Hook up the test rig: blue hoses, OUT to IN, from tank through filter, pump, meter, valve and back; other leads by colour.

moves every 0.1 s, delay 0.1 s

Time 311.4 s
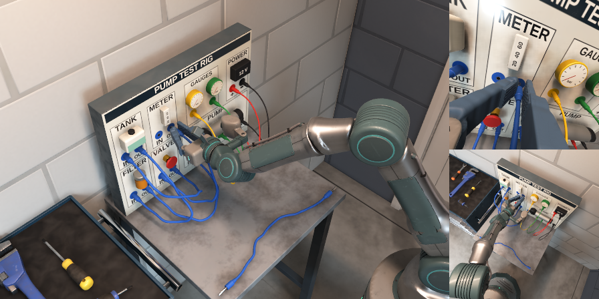C545 R468732505436514576576495565012e580665427

R495497507500500501500
R496497507
R495497508
R493497509
R492497510501501501500
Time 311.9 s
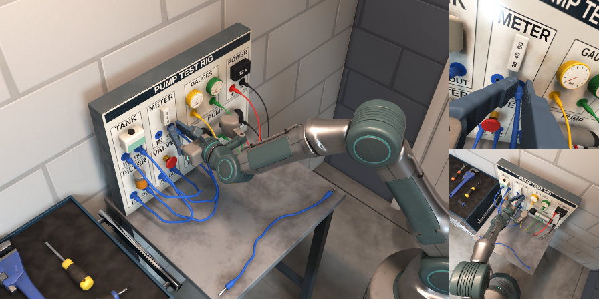C545 R467732506436513576576496565012e578667429

R492497510
hold
hold
R492496511502501503500
R491496512503500504500
R490496513504500504500
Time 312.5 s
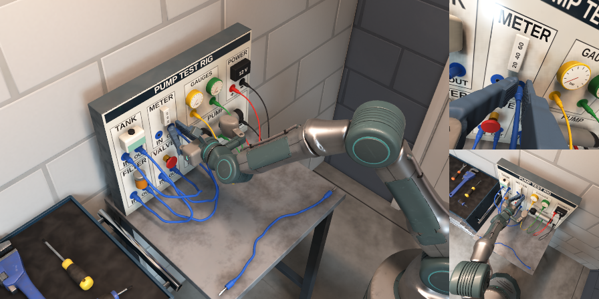C545 R466732507436512576576496565012e577667429

R490496513505501504500
R492496512505501504500
R493496511504501504500
hold
hold
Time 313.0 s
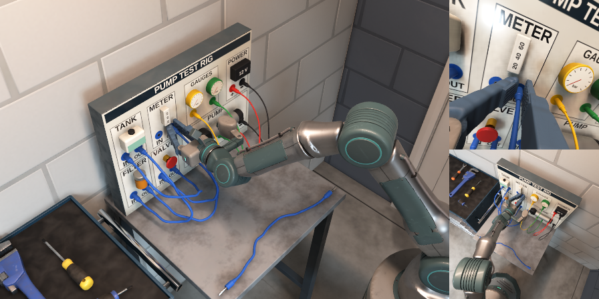C545 R465731508435505576576495565012e575670430

R499497504501501501500
R502498500500500500510
R504498500500500500507
R505498500
R507496496
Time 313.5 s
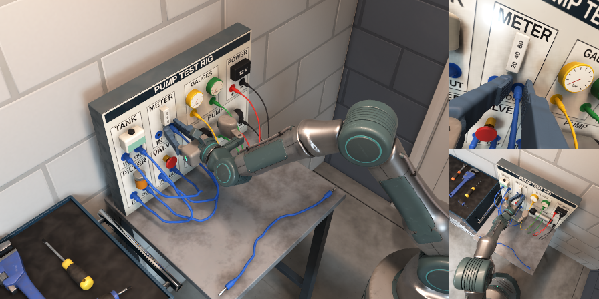C545 R465732509435505576576495565018e576669430

R510495491
R517493485499501501500
R524490479498502502507
R534487474496506505500
R543488473493509506519
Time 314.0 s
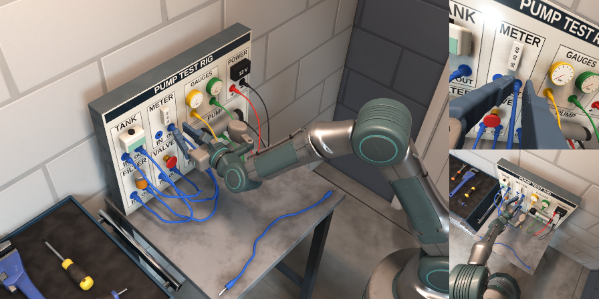C545 R474729501437505577577498563023e581664426

R550493477492511505500
R554501483492513504504
R556511490492515502500
R555519495492516501500
R555524499492517500500
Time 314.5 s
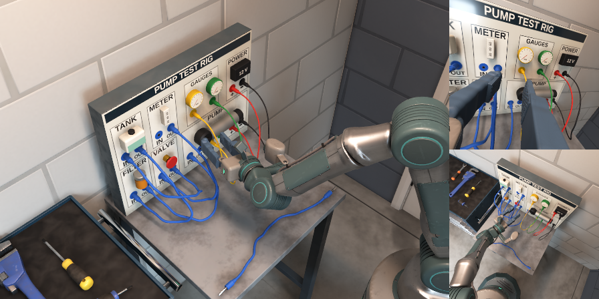C545 R501730491455513588589512544042e594655416

R554527501493518499500
R553528502493519498500
R553528502493520497500
R554528502494521496500
R555529501495521496500
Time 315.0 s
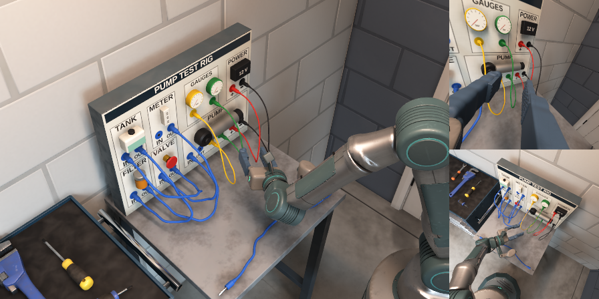C545 R529745491486525596599513511042e596655415

R554529501495522495500
R554528501495523495500
R555528500495524494500
R555528499496525494500
R554528499496527494500
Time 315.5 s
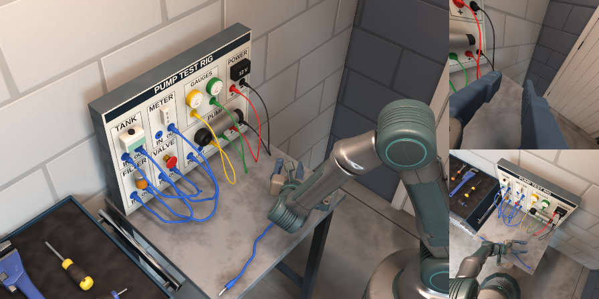C545 R557760492527533590595503470042e589658418

R553528498496528493500
R551527498496527493500
R546526498497526494500
R533525498498520496500
R520523498498512498500
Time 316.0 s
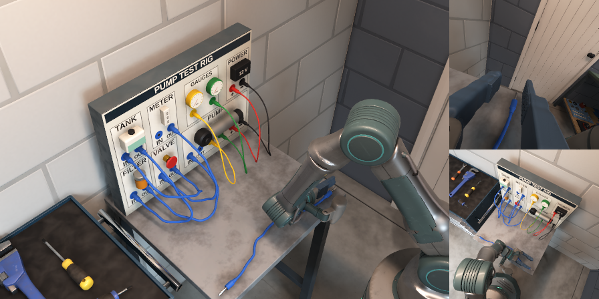C545 R583775491569532565570491429042e576668430

R510517498499506500500
R504511499
R501505500
R501501500
hold
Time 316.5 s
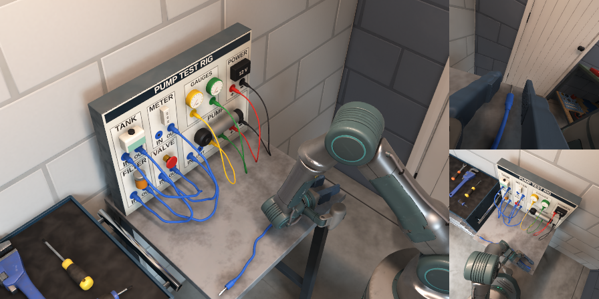C545 R587783491574532559564489424042e571675436

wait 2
R499502502500499500478
R497506504
R497509505
R498511504
R499511501
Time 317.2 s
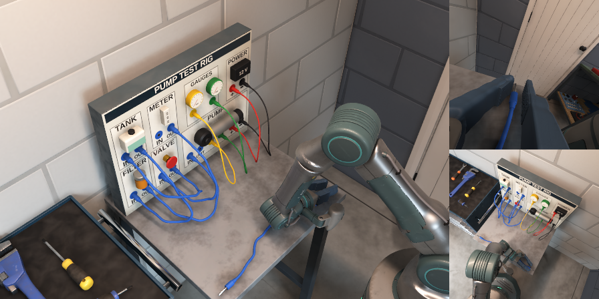C545 R585786493574532559565489425020e568678438

R501510500
R501508500
R501505500
R501503499
R501503499499499500480
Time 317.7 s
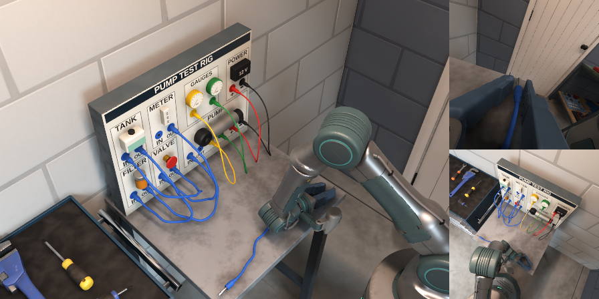C545 R585790493574531560565490425020e566681439

hold
hold
hold
hold
hold
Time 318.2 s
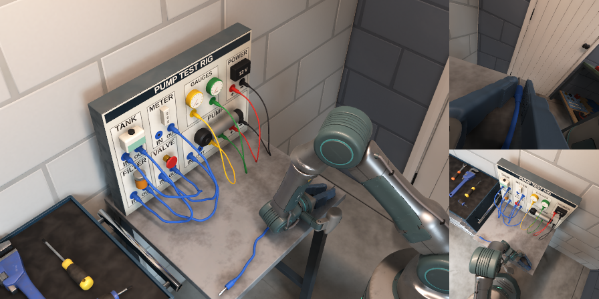C545 R585790493573532560566490425013e566680439

hold
hold
R502497499
R501491499500498500500
R498479500501490501500
R493470500501482502500
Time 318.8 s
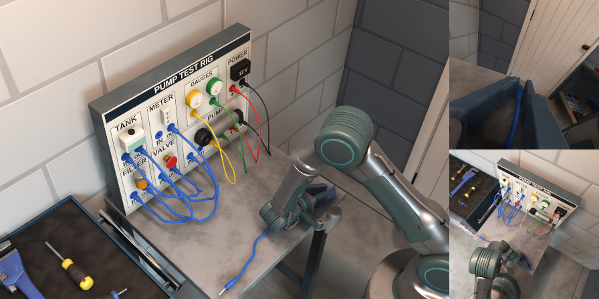C545 R585789493573532561566490426012e567679438

R483472498501476501500
R473481496501474500500
R465488494500474500500
R461491493499474500500
R458492492499474501500
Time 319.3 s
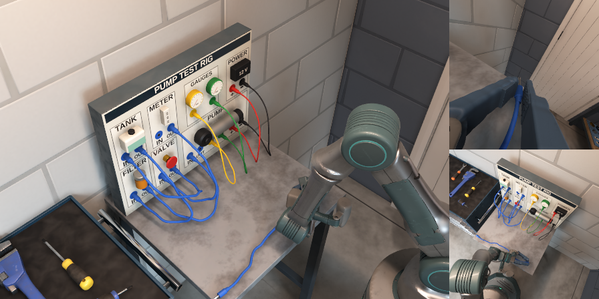C545 R573777491540532586591491460012e576667425

R455492490499474502500
R452492489500474502500
R450491488500474502500
R448491487499474502500
R448491487499475502500
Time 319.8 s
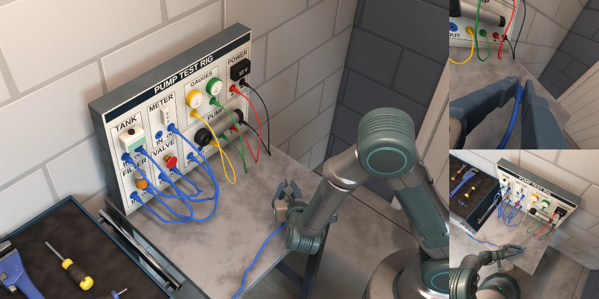C545 R547773486495533594599493507012e581663417

R448491490500476502500
R449492494500478502500
R452493503500481502500
R455495513500483502500
R461497522499486502500
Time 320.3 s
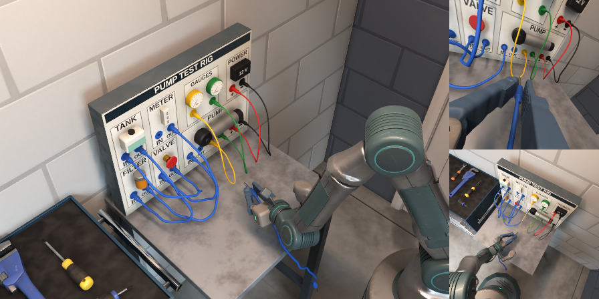C545 R519770481457533584588495547012e583661418

R467498528499490501500
R472499532500492501500
R475500535501493500500
R481503539501495500500
R487505542
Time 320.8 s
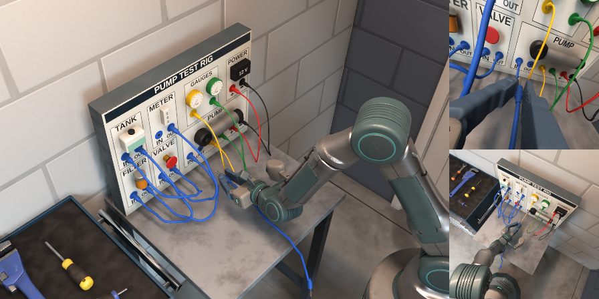C545 R500770496441533574577496564012e580665429

R491507542
R493507540
R492504533500500500500
R490501525
R492499515
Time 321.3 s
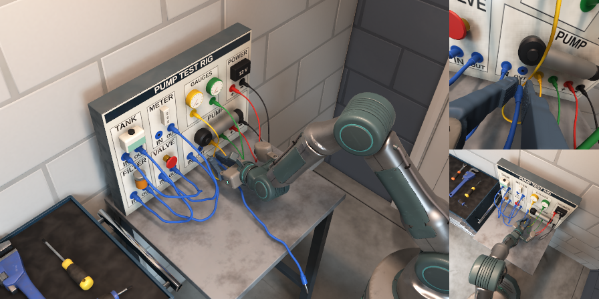C545 R494773516439532573576495565012e576673442

R495499508
R498498503
hold
hold
hold
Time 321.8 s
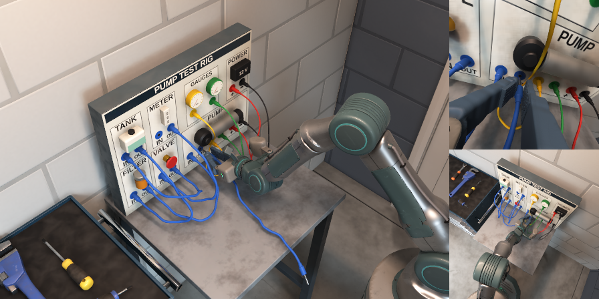C545 R490774521439532573576495565012e575675444

hold
R501499500
R500499502
R498499503499500500500
R498499503
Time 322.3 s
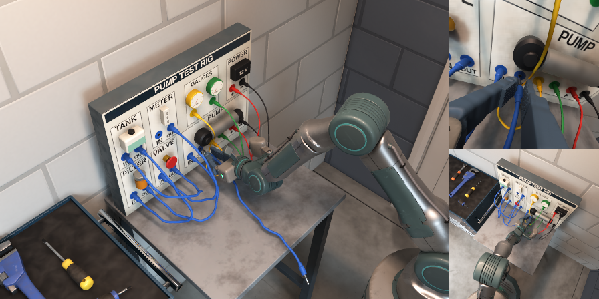C545 R490774521439532573576495565012e575675444

R498498503
R498498503
R497499504
R497499504
R497498504
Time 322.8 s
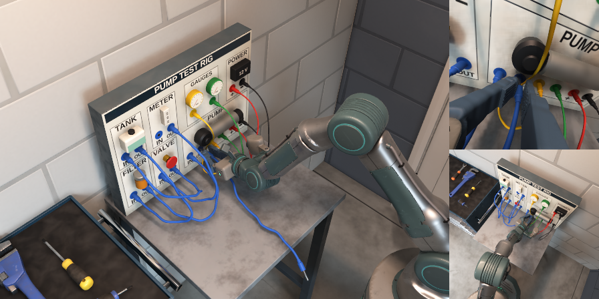C545 R488774523439533572576495565013e574676445

R497498504
R497498504
R497498504
R496498505
R501499500
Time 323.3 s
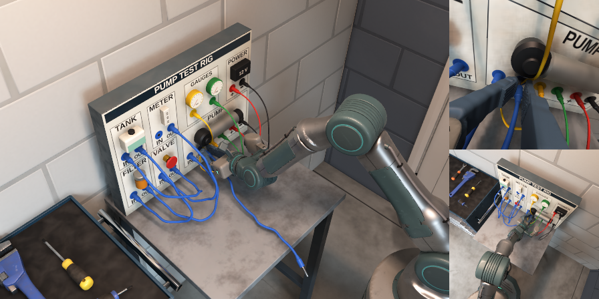C545 R487774525440534572576495565013e574677446

hold
hold
hold
hold
hold
R501496501504500503500
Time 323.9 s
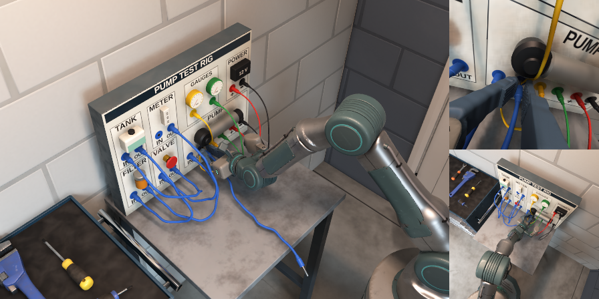C545 R487774525439533572576496565013e574677446

R501494501508500507500
R500493501510500509500
R500494502510500508500
R499494503510500508500
R498494504509500508500
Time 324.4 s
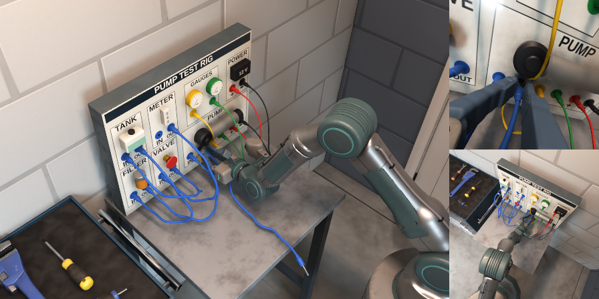C545 R487773524435514575575495566013e569683448

R496495507
R494496509501501502500
R493496511
R492496512
R490496514
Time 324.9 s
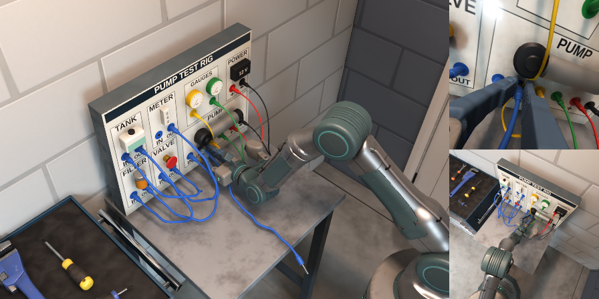C545 R486773525435510575575495566013e568685449

R489496514
R488495515
R486495517
R484495519
R482495520
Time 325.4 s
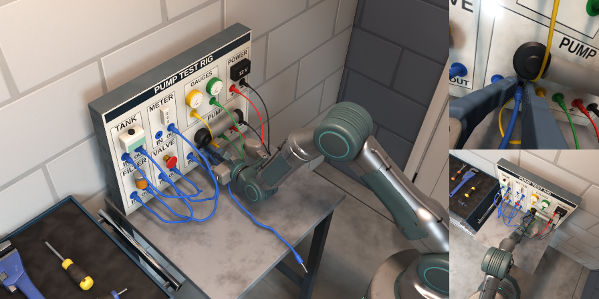C545 R485773526434511575575495566013e567686450

R484495519
hold
hold
hold
R495497507501501501500
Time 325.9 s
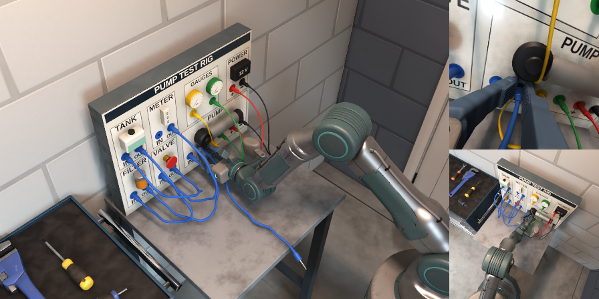C545 R484773527434511575575495566013e567687451

R501498499500500501510
R503499498500500500506
R503499499500500500500
R503499499500498500500
R501500499500496500500
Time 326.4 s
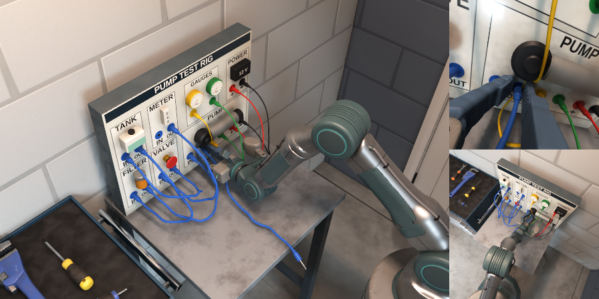C545 R484773527434511574574495567019e568685451

R500500499500496500500
R499500499500497499500
hold
R500499499500499500500
hold
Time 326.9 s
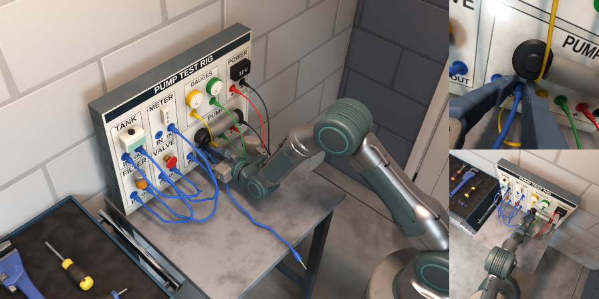C545 R484774527430512570570495571019e569685452

R500499499500500500481
hold
hold
hold
hold
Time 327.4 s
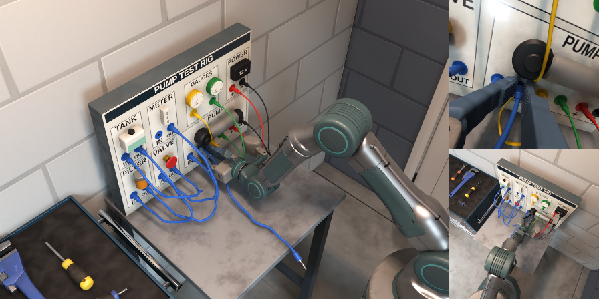C545 R484774527430512571571495571013e569685452

hold
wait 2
R497499501
R495499503
R493499505
R491499507
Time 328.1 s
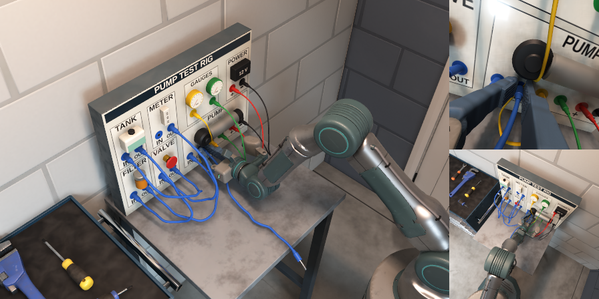C545 R484774527430512571571495571013e569686452

R490499508500499501500
R488499510
R487499511
R485499513
R484499514
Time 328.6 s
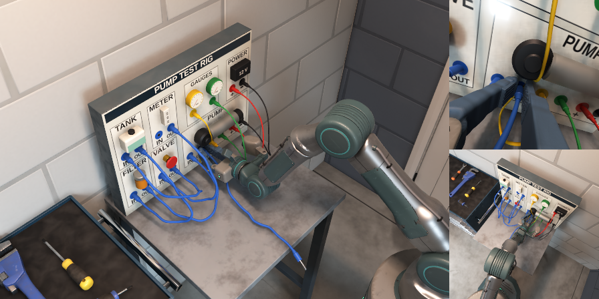C545 R484774527430512570570495571013e569686452

R482499516
hold
hold
R488499511
R493499506
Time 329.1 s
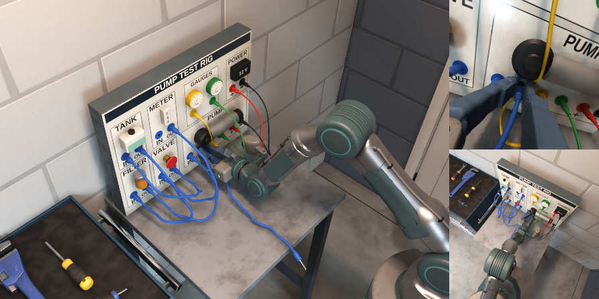C545 R484774527430513570570495571013e569686453

R496499502
R499498499501500501500
R501498498
R503498496
R505498494
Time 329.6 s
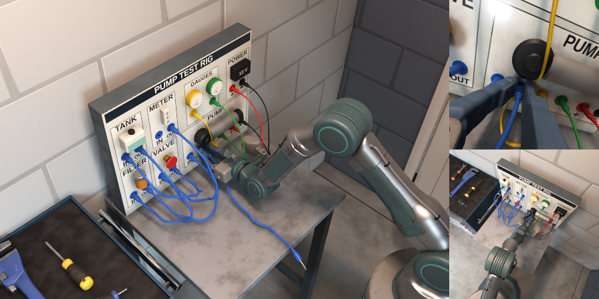C545 R484774527430512570570495571013e569685452

R506498493
hold
R506498493
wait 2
R508498492
R509498490
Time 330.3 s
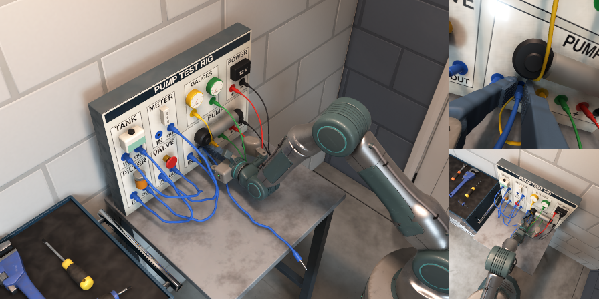C545 R484774527430511571571495571013e569685452

R510498489
R511498488500499499500
hold
hold
hold
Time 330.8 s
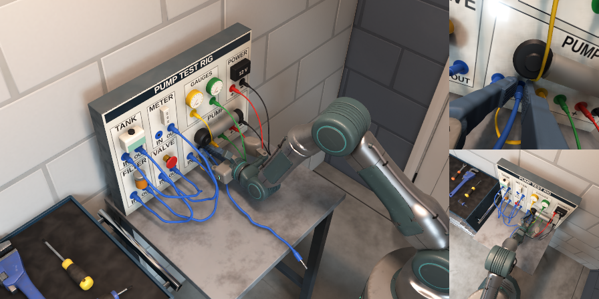C545 R484774526430511571571494570013e569684451

hold
R509499490
hold
R508499491
R504499495
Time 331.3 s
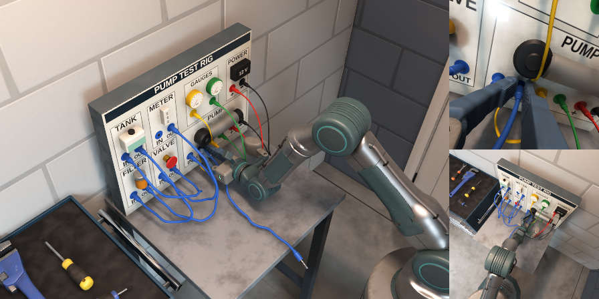C545 R485774526430511571571494570013e569684451

R501499498499499500510
R501499500499499500506
R501499500499499500508
R503499498
R507499495500500500500
